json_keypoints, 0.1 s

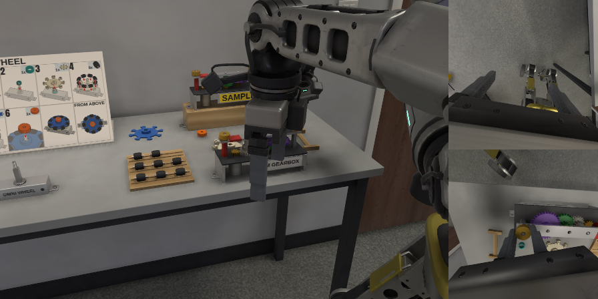R 357 -231 126, 1 0 -100, 62 79 0, 28. L 318 251 257, 0 0 -100, 0 -100 0, 110. Base. Camera 214 726 542, 31 -83 -46, -94 -34 0
{"right": {"points": [356.6, -230.6, 246.5, 342.5, -249.9, 126.4, 372.3, -211.8, 126.5]}, "left": {"points": [317.6, 251.0, 376.8, 317.6, 185.9, 256.9, 317.5, 315.9, 256.8]}, "base": [0.0, 0.0, 0.000]}

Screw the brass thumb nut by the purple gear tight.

{"right": {"points": [356.3, -231.9, 246.5, 347.4, -235.7, 126.5, 365.5, -227.3, 126.6]}, "left": {"points": [317.2, 250.7, 377.0, 317.3, 185.7, 257.0, 317.1, 315.7, 257.0]}, "base": [0.1, 0.0, 0.000]}
